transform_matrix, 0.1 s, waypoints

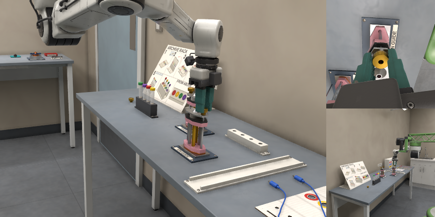R 714 -214 996, 0 0 -100, -95 -32 0, 24. Base. Camera 188 -1089 1277, 39 88 -27, 92 -40 3
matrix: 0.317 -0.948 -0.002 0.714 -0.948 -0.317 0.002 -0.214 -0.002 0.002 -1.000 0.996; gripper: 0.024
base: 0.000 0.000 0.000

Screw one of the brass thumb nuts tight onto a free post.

matrix: -0.485 -0.874 -0.002 0.714 -0.874 0.485 0.003 -0.214 -0.002 0.003 -1.000 0.996; gripper: 0.000
base: 0.000 -0.001 0.000
